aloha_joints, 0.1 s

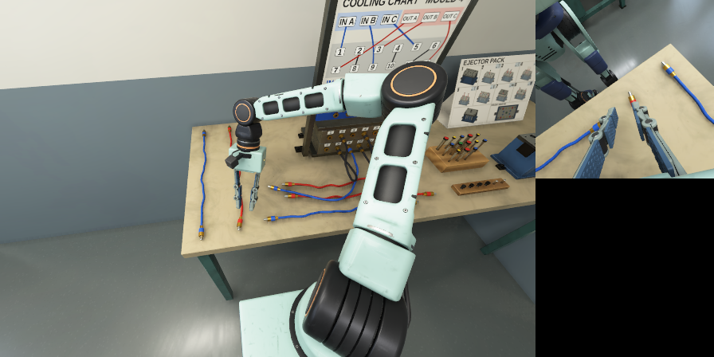R joints 39 65 73 107 -45 73 -107, 392 128 99, -38 15 -91, 36 93 0, 30. Torso joints 408. Base. Head -9 50. Camera -4 122 689, 63 -10 -77, -16 -99 0
[0.682, 1.134, 1.277, 1.874, -0.779, 1.275, -1.864, 0.22, 0.408, 0.000, 0.000, 0.000, -0.162, 0.881]

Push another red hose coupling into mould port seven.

[0.609, 1.180, 1.265, 1.873, -0.828, 1.272, -1.886, 0.22, 0.408, 0.000, 0.000, 0.000, -0.161, 0.880]
